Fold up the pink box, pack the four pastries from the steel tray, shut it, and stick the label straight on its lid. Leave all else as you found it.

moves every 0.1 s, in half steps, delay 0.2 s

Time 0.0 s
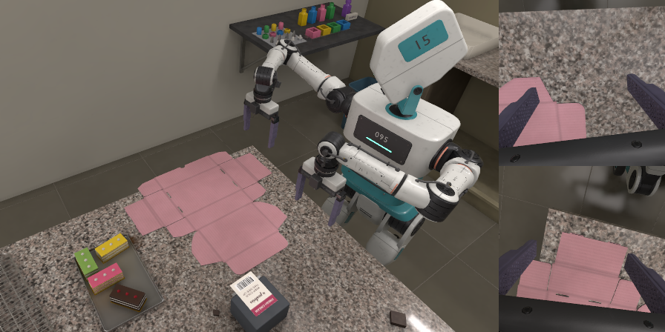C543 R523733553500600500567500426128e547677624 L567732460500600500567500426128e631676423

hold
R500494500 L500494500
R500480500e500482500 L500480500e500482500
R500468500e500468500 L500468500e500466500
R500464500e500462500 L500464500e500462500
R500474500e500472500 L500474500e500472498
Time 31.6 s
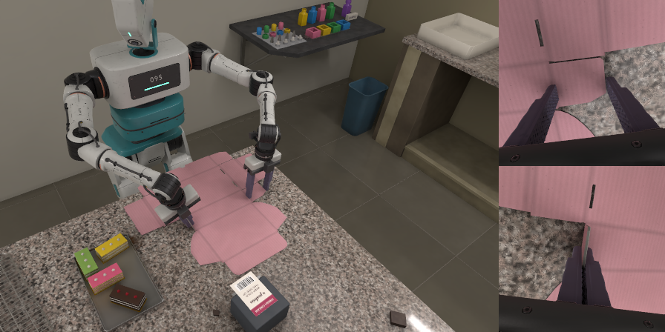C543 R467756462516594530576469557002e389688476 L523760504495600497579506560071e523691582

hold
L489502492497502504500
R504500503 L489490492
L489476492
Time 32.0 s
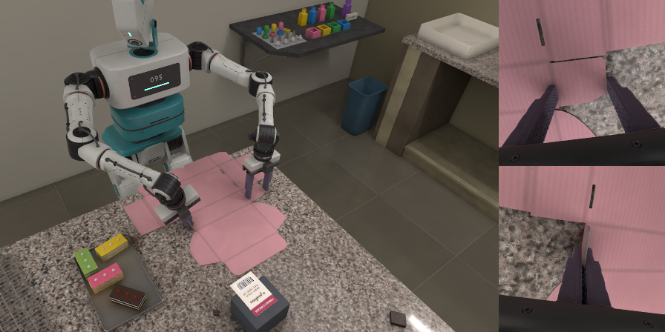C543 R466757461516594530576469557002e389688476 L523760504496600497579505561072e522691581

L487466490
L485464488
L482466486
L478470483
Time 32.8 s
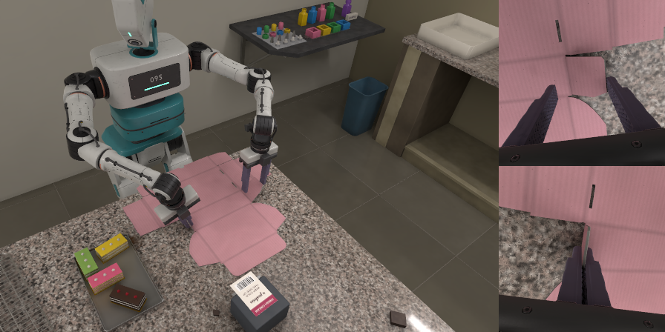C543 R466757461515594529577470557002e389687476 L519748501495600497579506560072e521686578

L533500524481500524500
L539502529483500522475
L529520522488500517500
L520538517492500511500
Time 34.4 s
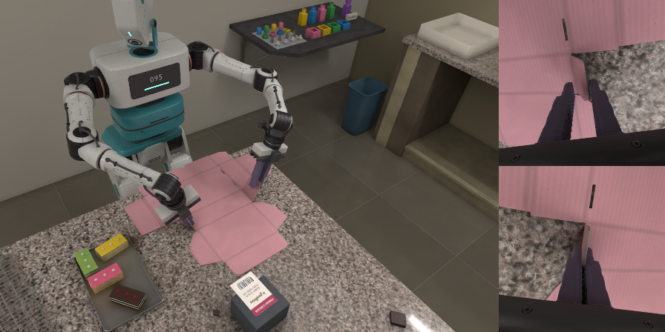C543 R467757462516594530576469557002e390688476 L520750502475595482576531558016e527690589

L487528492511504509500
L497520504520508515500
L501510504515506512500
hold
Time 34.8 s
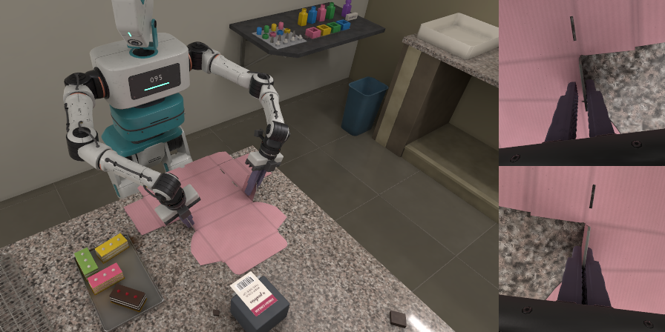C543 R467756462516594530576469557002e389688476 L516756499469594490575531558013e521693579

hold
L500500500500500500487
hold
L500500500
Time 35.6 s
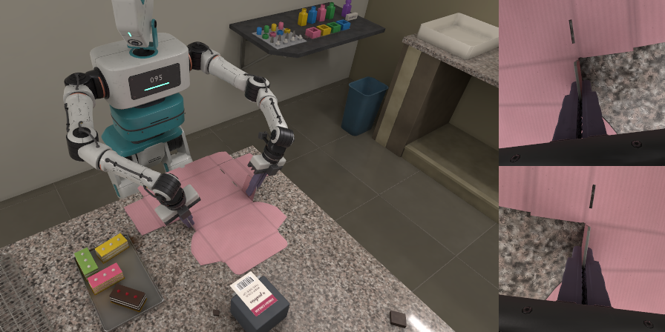C543 R467756462516594530576468557002e389688476 L516757499466594493576532557002e519694577

hold
R498494502492498487500 L502494502484502496500
R494488503484498472500 L499488506469502492500
R491484507482496467500 L497486510463504491500
R491486507482494467500e409496486 L494488511465504491500
R491490507482492469500 L497490510465506489500
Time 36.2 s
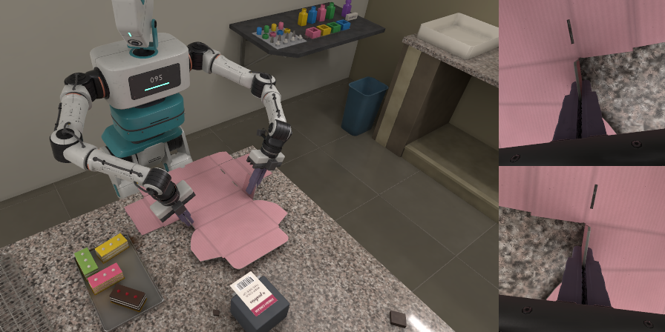C543 R466755462529593523571463560002e379687473 L516755500469593479577537551002e525695586

R489490507482490469500 L494490511465508489500e524510582
R489492509484486470500 L494492513467514492500e517510573
R487494508486480472500 L494494513469518494500
R487496508489474476500 L494498515472524496500
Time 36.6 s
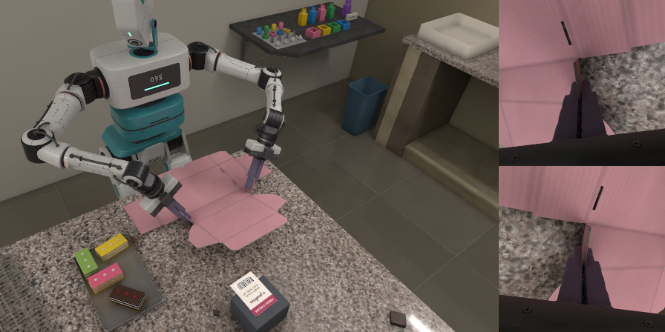C543 R464752464550585514557455569002e359688472 L515752502473586456582544536002e533698605

R487498508491470479500 L496498516476530497500
R485502508490468481500 L496500516478532495500
R485502508488466482500 L496502516479534491500
R485504506484466486500 L498504516481534487500
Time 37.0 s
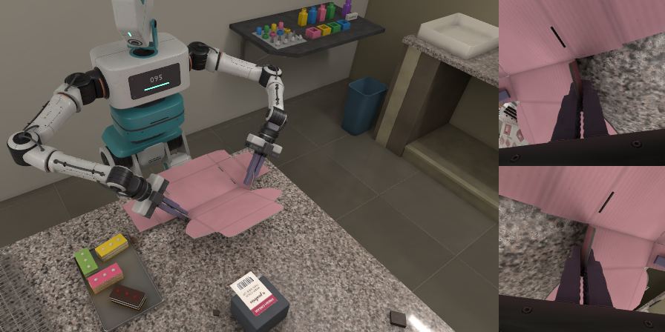C543 R462751466564574519535450579005e347693474 L514751505464574443586550512005e534703618

R485506504481464487500 L500506516484536486500
R484506502481464489500 L502506514484536486500
R484506500481464489500 L504506515486536484500
R484508498479464491500 L504508515486536480500
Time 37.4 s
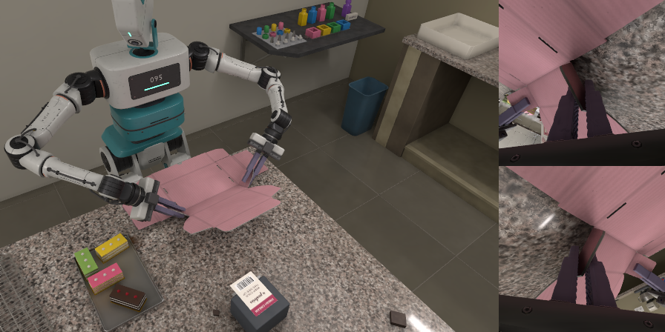C543 R460751468569567527508455589011e343698476 L512751508455567441588545484011e533707622

R484510496476464495500 L506508515489536478500
R482510496474462497500e517494494 L508508515489538476500
R483510494474462497500e519494494 L508508515489538474500
R483510492472464498500 L510510513491536473500
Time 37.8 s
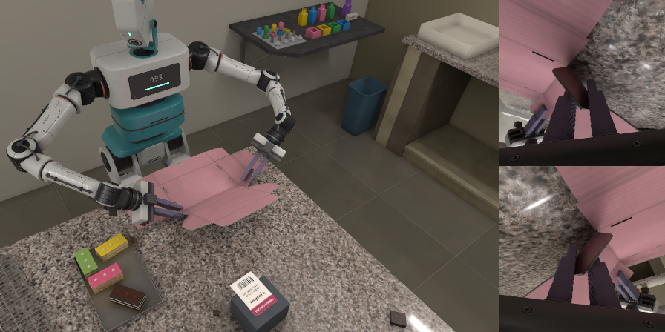C543 R459752469569564535484467593017e344701476 L512752509448564443585533459017e533710622

R485510492468464500500 L510510513492536471500
R485514492468464500500 L511512511492536469500
R489518492468466498500 L511514509490534470500
R495514495471470492500 L504508503483530474500e503492492
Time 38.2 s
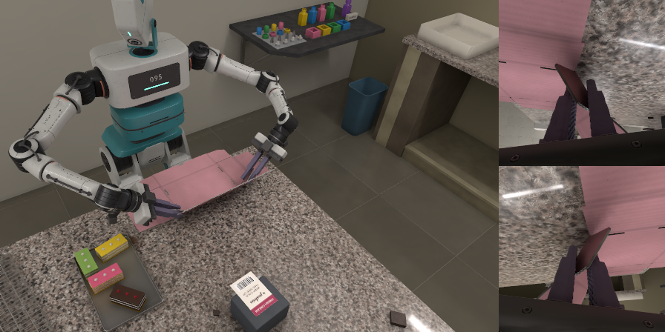C543 R457751469565565539461485591008e345701476 L512752511445565448577515438009e532710619

R497512496473472488500 L502506502481528477500
R497512496474474486500 L502506502481526479500
R499512496474476486500 L502506500479526479500
R499510496474478484500 L500504500479524479500
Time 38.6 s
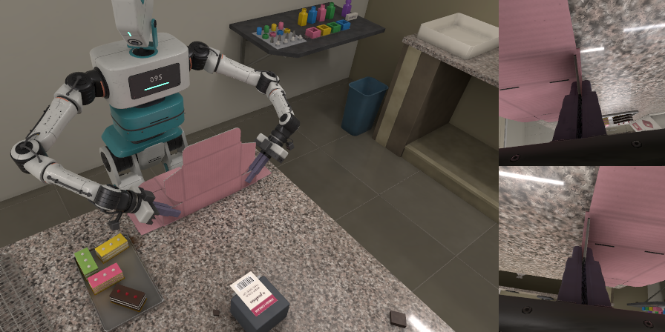C543 R456752469563566541442506581002e346703476 L513753512445566450563494422002e532710618

R498510498476476487500 L500504500479524479500
R498510498476476487500 L500504500479524479500
R498510498476476485500e496502501 L500504500480526481500
R500508498476476485500e496500501 L498504500480526481500
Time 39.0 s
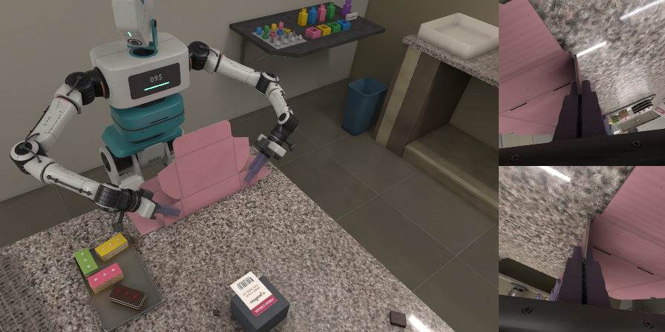C543 R456752470563567539429530564002e345704476 L512753512446567449542470415002e532711619

R500508498476474485500 L498504500479526479500
R498508502476474485500 L496504501476526481500
R497508504476476483500 L496504503476524483500
R497508506476476483500 L494504503476524483500
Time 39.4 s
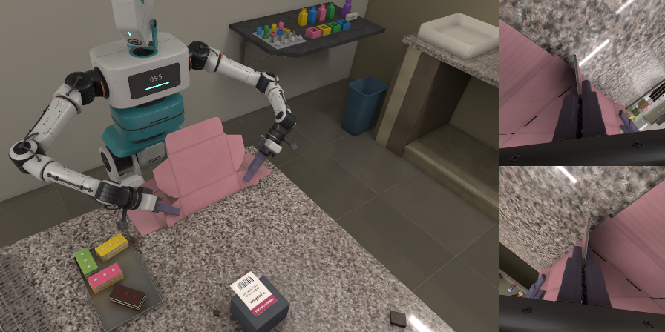C543 R455752470563569536423548543002e344704476 L511753513449569449520452415003e532712620

R497508506476474483500 L493504505476526481500
R497508506474474484500 L493506505479526479500
R495508507474476486500 L493506505479526479500
R495508507474476486500 L493506507479526477500e500500514
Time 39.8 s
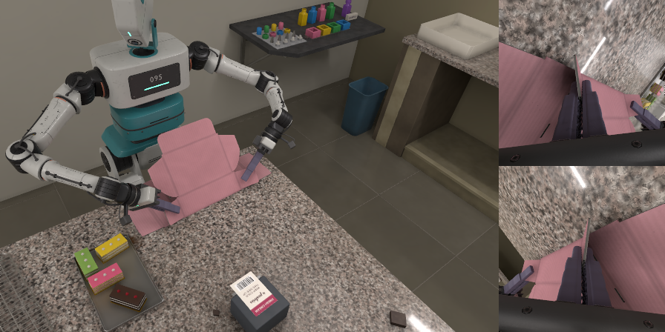C543 R455752472565569532425563519003e341704478 L510753513452569446498437422003e532713624

R495510509471474488500 L493508507481526475500e502496514
R495510509469474492500e492494501 L491508507485524474500
R495510509471476494500 L491510507486522472500
R495512509468480496500 L491510507486520470500
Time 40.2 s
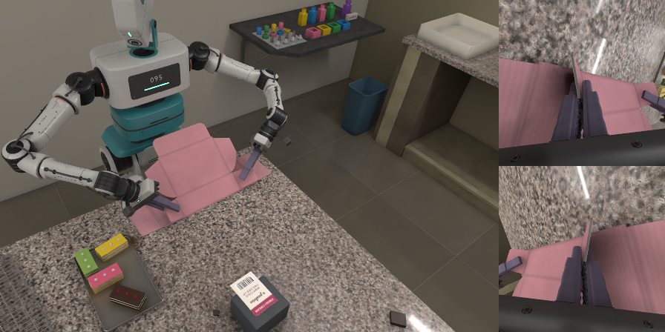C543 R454753474567570526429570496004e338705479 L508753514457570443477430432004e532712627

R495512509468486496500 L491512507488516470500
R497512506478492495500 L494512503491510479500
R499512504490496497500
L498512500
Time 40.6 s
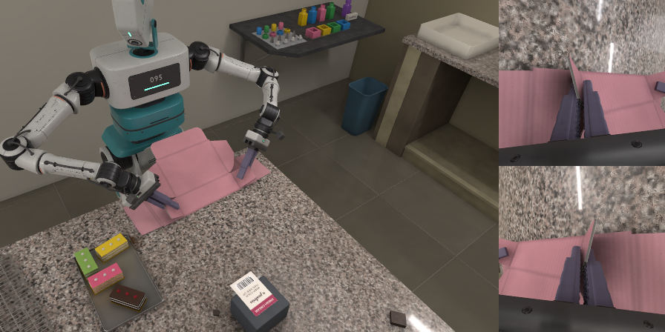C543 R454754475566573518432568474006e336703479 L507754516465573441456431442006e532711630

hold
R500512502498500498500 L498512500498498500500
R500510500510502501500 L500510500505496511500
R503508496524506503500 L502508498509494523500
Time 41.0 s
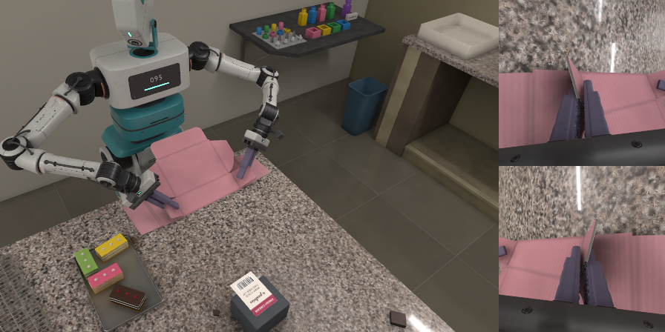C543 R454754475566573518432568473006e336703479 L507754515465573441455432443007e532711630

R503506494530510504500 L504504497513490528500
R505504493531514506500 L507504495514488530500
R506504489531514508500 L509502493514486528500
R504502488533514508500 L509502495516486528500
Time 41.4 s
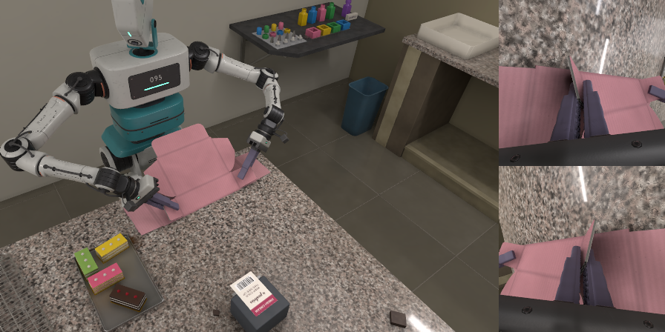C543 R454753474567570525429570491005e337704479 L508753515458570443472430435005e532712629

R502502488531516510500 L509500495519484527500
R500502488531516512500 L511500495519484527500
R500502486528520516500 L513502496521480523500
R500504486526522518510e513488494 L513502496523478521510
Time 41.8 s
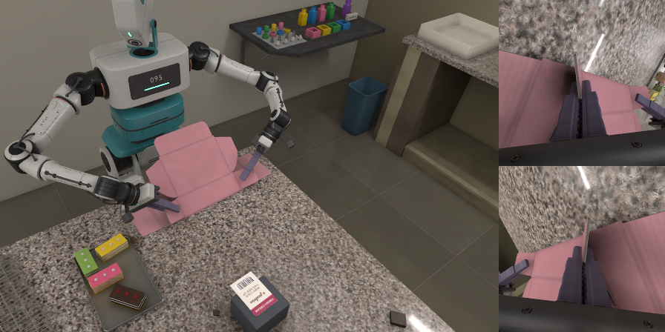C543 R455753473566567533426565516002e340705478 L509753514450567446495435424002e532713625

R500506486523526521504e513488494 L513504496526476518504
R500506486523526523507e515492494 L513504496526474516507
R500508488523526521500e513496496 L510506497524474515500
R499506494524524517511e504496499 L504500497522474519500
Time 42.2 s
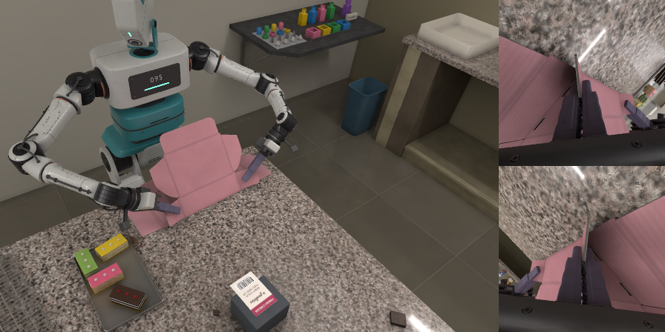C543 R456752470564567538424549542004e344704476 L511753513446567449520451415013e532713620

R499506496524524515500 L504502499521476521511
R499506496524524515516 L504502499520476519511
R503500496524524515500 L502502498520476519500
R500500498524524515506 L502500498520476519505
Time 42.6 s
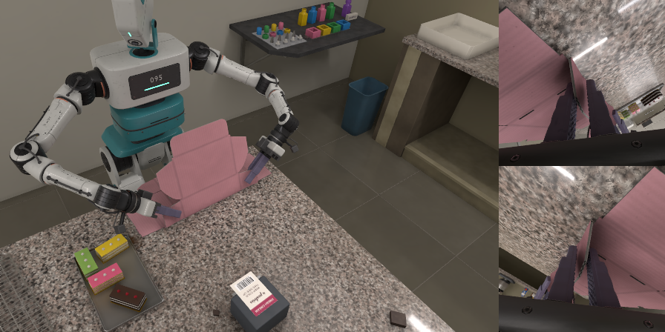C543 R455753469564567539428533561020e345704476 L512753512445567449539467414021e532712619

R500500498522524517500 L502500498522476517500e503490496
R497496496520522517500 L506496503520478515500
R472470482513514510500 L525470521513486510500
R447444473503504504504 L541444542506494503505
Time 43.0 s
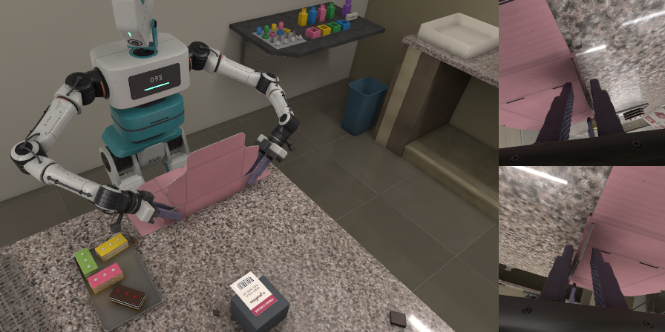C543 R456753469563567539438513578026e346703476 L513753512445567450558487419026e532711619

R437442502495500507500e448462509 L524442548506486501500
R444458545490500513506e444458513 L495458540512476500505
R456478577487500519500 L472476529514470500500
R468492593485500520509 L459490517514468500506
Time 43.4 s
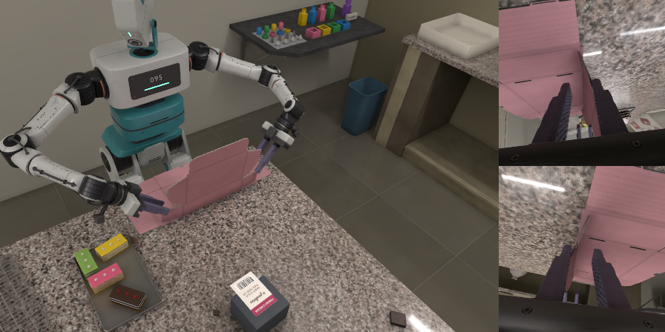C543 R443742470559572536441508580036e336695478 L518742521451570448569495428036e534704628

R483504597483500524500 L459498509516468502500
R494512592480502528508 L461500505516466502507e503478510
R503518585480502532500 L466502500514466500500
R508522580480502532509 L468504496514468500509
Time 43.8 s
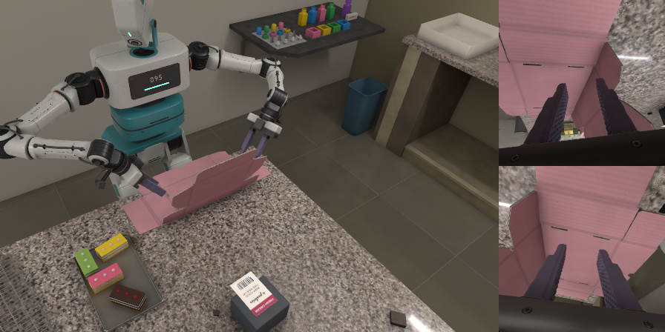C543 R439742488547584526441508580053e332692479 L510741524463575446583501444049e534702634

R512522576480502532500 L471506490516468502500
R512522576480502532509 L473508488516466502509
R510520576480502532500e638470492 L476508487516466502500
R511522574480502530505 L476508487516466502509
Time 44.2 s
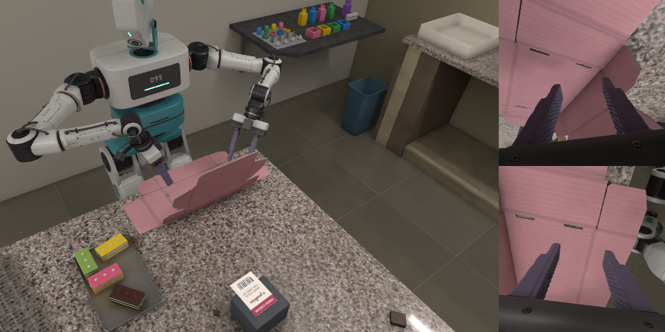C543 R441746505526596511440507580070e349689473 L503742522476581447594506468066e535699632

R508534562483502524500 L477510487516466500500
R506544545487502519500 L476508487514466500509
R503530525 L476508487514466500500
L476510487516466500508
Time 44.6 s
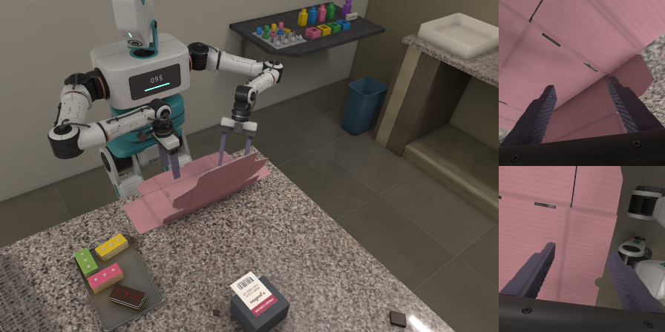C543 R443753520506600496440506580076e379684473 L498744519489587453599509494084e535698621

L476512485516468500500
L478514485516468500509
L480516483514466502500
L480518481514466502508
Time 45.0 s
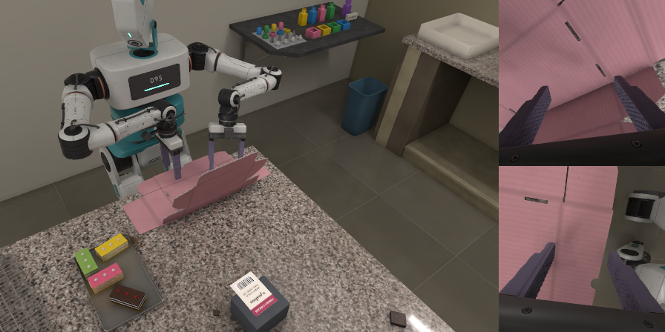C543 R443755522503600495440506580076e385685475 L492746516500593462598508520101e533697606

L483522478516466500500e472496434
L487528474516468500507e468494433
R500502500 L489532472514468500500
L489530474512472500500
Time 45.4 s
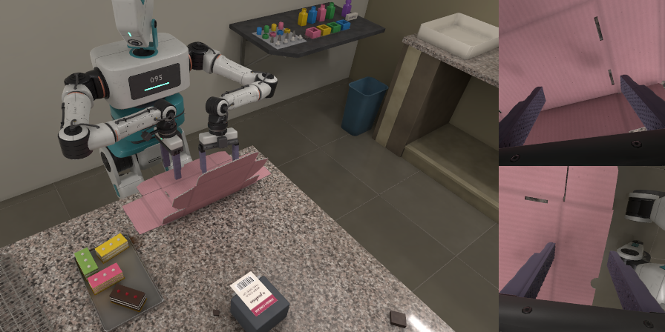C543 R443755522504600495440506580076e385685475 L489751512508596475589504546116e528697591

L492516483506484499500
hold
hold
hold
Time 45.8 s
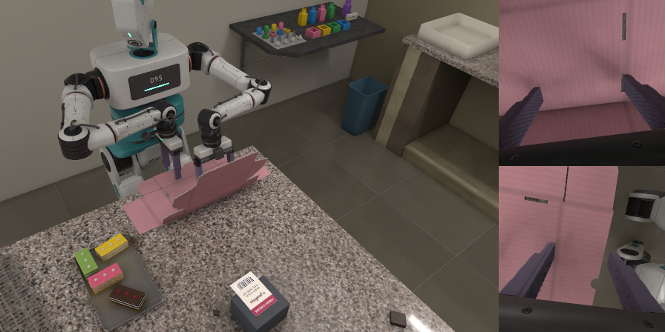C543 R443756522504600495440506580076e385685475 L487756507512598484580500560116e521698580

R496514503500502500500 L494512497500502502500
R493526507500506502500 L490522497500506500500
R495524505 L494524499
R500516502 L498518500
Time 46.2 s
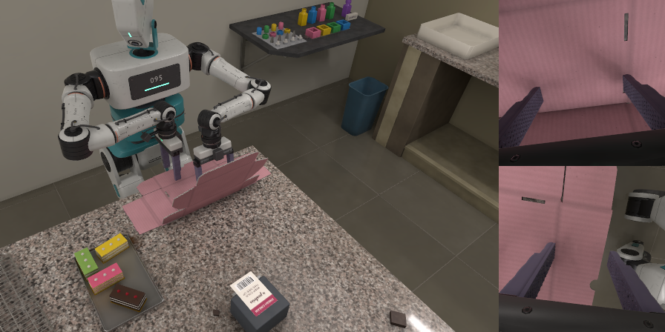C543 R443758522503600495441506581076e385686475 L486757507512598483580501559116e521698580

R500508500 L500514500502500498500
L500520500
L502528500502498498500
L502532502
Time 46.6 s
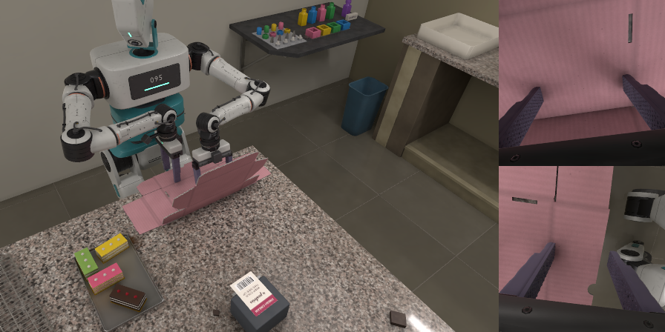C543 R442760523503600495442506581076e386688475 L485759507512598483582500558115e520700579

R508502489 L502534502504498497500
R515502478
R518500474
R517500476
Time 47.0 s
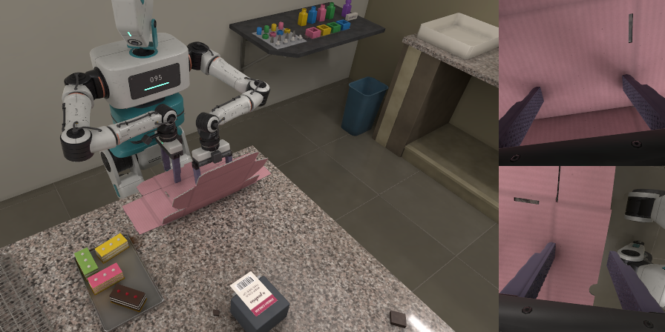C543 R443760522503600495442506581076e386688475 L485759507513598482582500558115e520700579

R515502480
R513500481
R512486483
R514472482
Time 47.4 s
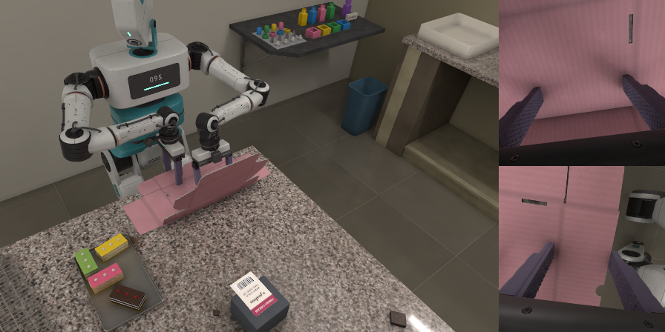C543 R444760520502600496442504581079e385688475 L486759507513597482581500558115e520700579

R517464480 L499534504506500499500
R521464479
R523466475497502496507
R526468471
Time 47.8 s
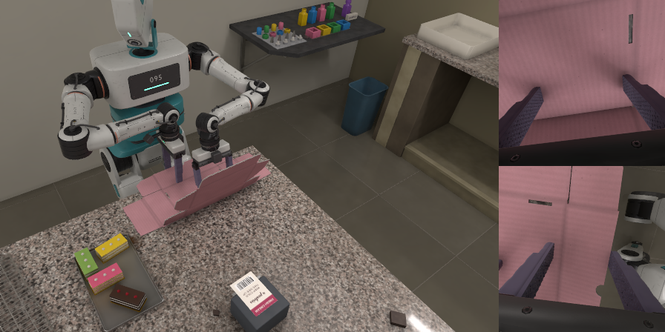C543 R445754518501600497441503581079e385685475 L486759506513598482581500559116e520700579

R529472465
R526478469497504494500
R509488493
R487502523e496486499
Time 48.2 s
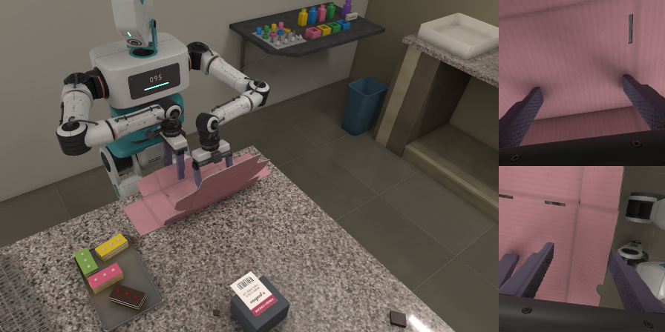C543 R447748515500600497441502581079e385683475 L486759506513597482581500559116e520700579

R475518539e500496500
R473536539
R485554522
R497556506
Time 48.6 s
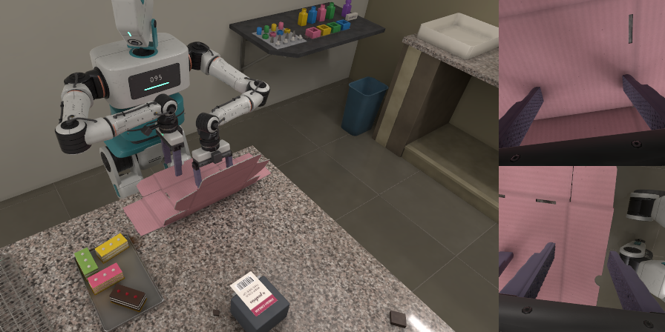C543 R444751521504600495442506582076e385683475 L486759506513598482581500559116e520700579

R510524487
R520486472502500498500
R525466465505500495500
R525460463507498491500
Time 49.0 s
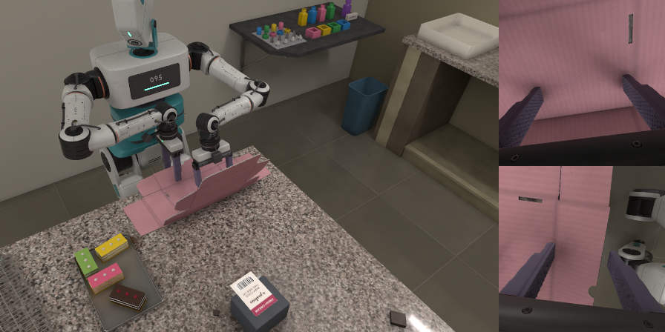C543 R445756520504600495442506582076e384686475 L486759506513598482581500559116e520700579

R530464454506500487500
R534474444504500484500
R536486438502500484500
R537498436502500482476
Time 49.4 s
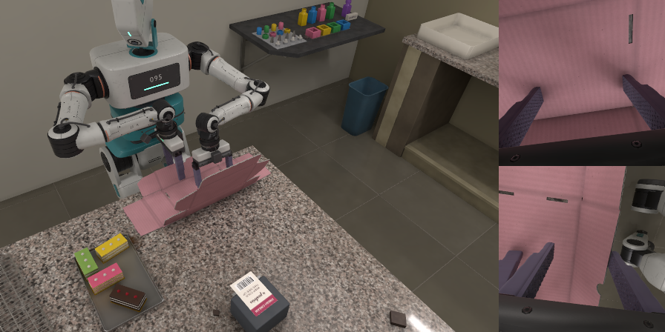C543 R449748514510599502442505581078e379684474 L486759506513597482581500559116e520700579

R532514442503500478500
R523530451503500476468
R515542464500500482500e462526499
R505544478497500494497e482516500
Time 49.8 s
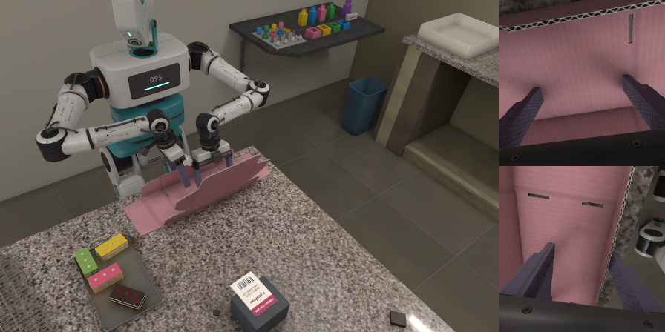C543 R455748503524597506442509581072e371687472 L486759506513598482581500559116e520700579

R490502499497504504500e500494500 L499532504
R474470517499508510497e502476498 L499530504506500501500
R456452531501514506500 L499528504504500501500
R437454534506520503475 L499526504502502500500
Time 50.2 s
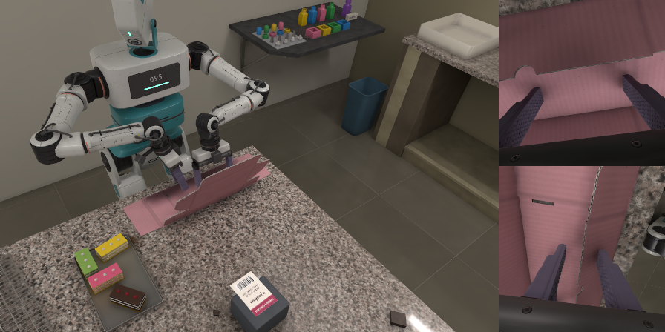C543 R454748503526596506445510583045e366688472 L486759506513598483581500559116e520700579

R423464532508526503500 L499524504
R418474528510528503484 L499522504502502502500
R420482524510530503500
R427488517510530503495
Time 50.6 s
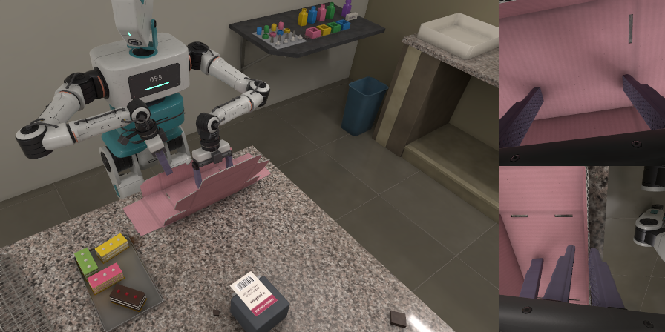C543 R440740509526596505458506591011e358684472 L486759506513598482581500559116e520700579

R438496510510530503500
R451502502510532503500
R460504497509532505500
R466504496509528505500
